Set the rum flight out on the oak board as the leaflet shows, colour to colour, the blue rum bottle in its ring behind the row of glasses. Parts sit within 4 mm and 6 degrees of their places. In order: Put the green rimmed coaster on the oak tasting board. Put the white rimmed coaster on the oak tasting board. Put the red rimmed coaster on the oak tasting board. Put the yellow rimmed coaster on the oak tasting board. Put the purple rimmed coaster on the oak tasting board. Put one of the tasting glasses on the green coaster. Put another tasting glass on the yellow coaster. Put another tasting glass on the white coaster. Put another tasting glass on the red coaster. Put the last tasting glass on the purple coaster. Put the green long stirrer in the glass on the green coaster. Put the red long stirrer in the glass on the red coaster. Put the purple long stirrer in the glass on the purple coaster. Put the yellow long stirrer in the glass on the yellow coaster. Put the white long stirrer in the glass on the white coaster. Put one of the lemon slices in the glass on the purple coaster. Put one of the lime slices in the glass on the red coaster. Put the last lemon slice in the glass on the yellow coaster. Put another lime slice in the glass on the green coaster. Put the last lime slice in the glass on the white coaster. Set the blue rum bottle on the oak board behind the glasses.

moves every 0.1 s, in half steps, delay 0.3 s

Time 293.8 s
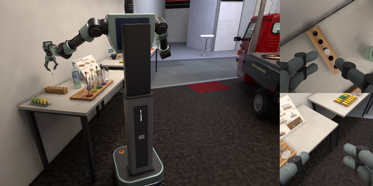C522 R506533718462564566587500550058t500462645i512537646m488536646e556563646 L287594647480595524575499566028t500523646i512478647m488478647e356544577

L495538509t500495500i500505500m500504500
L497530508t500494500i500506500m500505500
L499522504t500494500m500505500
Lt500494500i500506500m500505500
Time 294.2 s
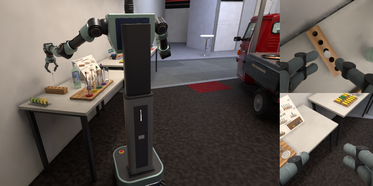C522 R506533718462564566587500550058t500462645i512537646m488536646e556563646 L286601648480595523575500566028t500523646i512478647m488478647e358544582

L502500497t500494500i500506500m500505500
Lt500494500i500506500m500505500
Lt500494500i500506500m500505500
Lt500499500i500501500m500505500
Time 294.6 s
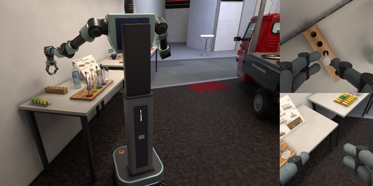C522 R506533718462564566587500550058t500462645i512537646m488536646e556563646 L286605649480595523575500566014t500516646i512485647m488484647e358544584

Lt500500499i500501499m500505500
Lm500505500
Lm500505500
Lt500495499i500504499m500501499
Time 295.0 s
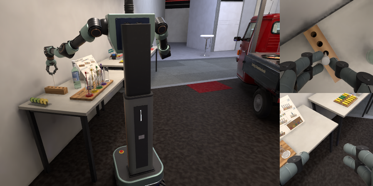C522 R506533718462564566587500550058t500462645i512537646m488536646e556563646 L286605649479595523575500566007t500512647i512487648m488489647e358544584

Li500505499m500501499
Lt500495499
hold
Li500506498
